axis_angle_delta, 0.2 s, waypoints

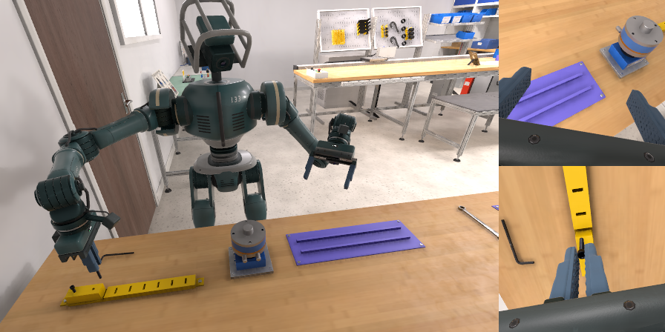R 574 -339 120, 1 0 -100, 100 9 1, 9. L 431 294 194, 64 -50 -58, -62 -79 -1, 110. Base. Camera 1036 -2 604, -87 10 -48, 13 99 -4

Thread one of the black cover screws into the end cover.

right position: -0.5 4.7 2.7; rotation: -0.01 0.06 1.00 6.7; gripper: 0.0
left position: 0.0 0.0 0.0
